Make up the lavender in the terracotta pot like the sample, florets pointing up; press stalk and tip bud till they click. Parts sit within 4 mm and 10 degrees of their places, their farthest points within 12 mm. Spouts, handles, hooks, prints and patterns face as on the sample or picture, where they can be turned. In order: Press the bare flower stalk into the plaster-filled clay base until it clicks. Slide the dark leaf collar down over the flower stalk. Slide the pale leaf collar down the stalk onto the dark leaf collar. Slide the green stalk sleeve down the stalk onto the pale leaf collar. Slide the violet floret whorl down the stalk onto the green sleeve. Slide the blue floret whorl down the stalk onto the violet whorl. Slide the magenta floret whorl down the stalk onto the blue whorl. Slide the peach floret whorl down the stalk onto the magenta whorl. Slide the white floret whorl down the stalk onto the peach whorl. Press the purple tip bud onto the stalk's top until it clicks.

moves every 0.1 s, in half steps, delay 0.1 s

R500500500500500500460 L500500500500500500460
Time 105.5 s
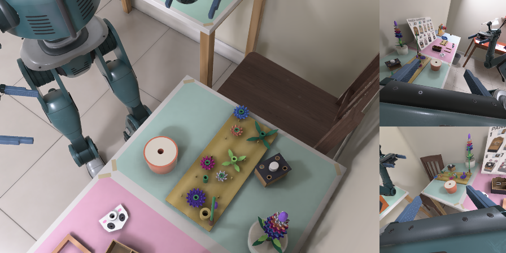C561 R407693366594532509506511401110e337743389 L496682438465529411407502537110e494732516

R500496493501500502460 L502504492500500500460
R498492479502502506460 L504510481500500500460
R502488456504504514460 L506522458502498499460
R510484431507506522460 L508536435503498501460
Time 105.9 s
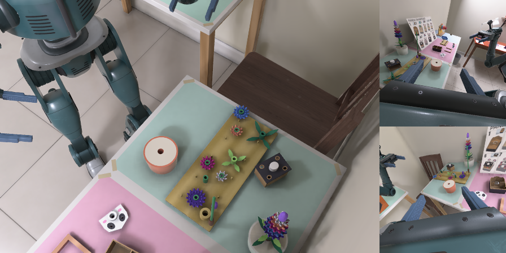C561 R407691362593537508504513401080e336739383 L496684434465529411407502537081e495732515

R529490416509508528460e471418409 L509546415504498499460
R547504414509512532460 L511552404504496499460
R566520426509512535468 L512552401503496498463
R581530437508512533500 L515554402503496498500
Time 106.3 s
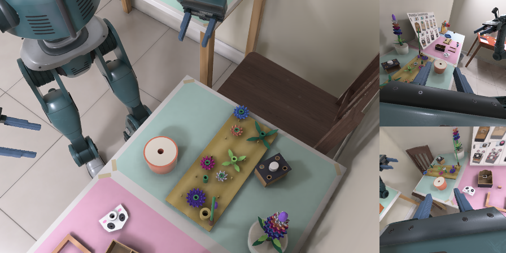C561 R414691347584553506495519402049e333726369 L498693417467531411407501536050e496732512

R590540448508514531500 L516554401504496499500e515506447
R594548460506514527500 L514554400503496501500
R592548469505512526500 L511552400502496499500
R587546472504510524500e583482481 L512554401503496498500
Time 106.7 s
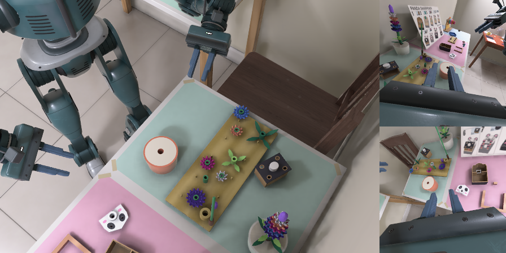C561 R432699337571570502482521404030e345717358 L501704396468533411406500534026e500733502

R570538478503508519500 L515552402504496499500
R549526487502506513500 L514554400506494498500
R527512494502504506500 L514552400508492497500
L512552401509490499500e490502418
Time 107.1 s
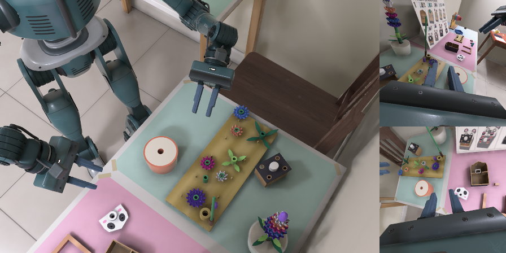C561 R445706332561579500474521406030e360713355 L504716373472538412405500530026e500734483

R503502501 L514552400512488500500e486498416
L512554399515486497500e486492413
L514554400517482496500e486484413
L514554400518480495500e482480411
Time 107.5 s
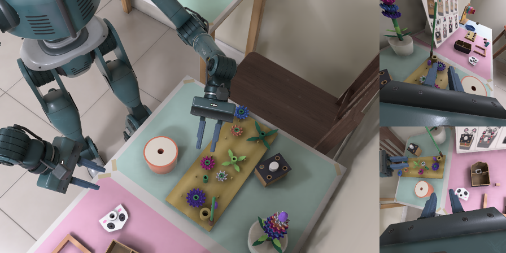C561 R446706332561579500474521406030e360713355 L506727352481547414402499521026e498733465

L514550405521478496500
L513546410521476496500
L511536429517478496500
L507524452512484497500
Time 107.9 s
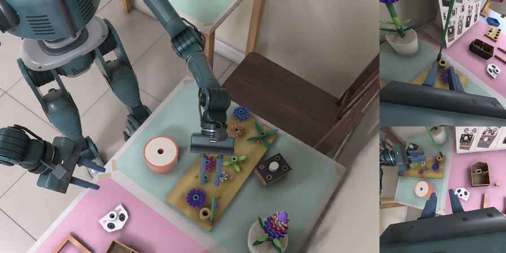C561 R446706332561579500474521406030e360713355 L508736335493558419400499508026e495728451

L504514473
L502506489503496501500
hold
hold
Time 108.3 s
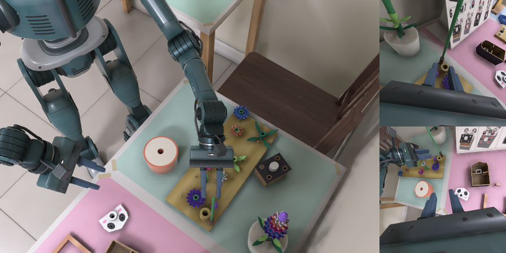C561 R446706332561579500474521406030e360713355 L509738330498561421400499502026e493724444

hold
L500500500
L501504490
L502508477
L501512466498500501500
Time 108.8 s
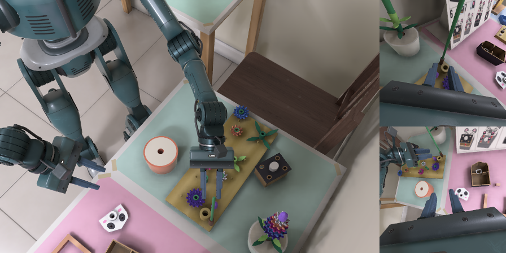C561 R446706332561579500474521406030e360713355 L509739328498561421400499502026e492723442

L500514460
L499516462
L500514467
L500514471
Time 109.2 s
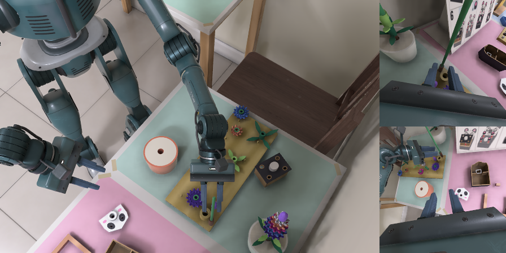C561 R446706332561579500474521406030e360713355 L509742321497561421400499502026e490720437

L499512472
L500510474
L500510478
L501506487
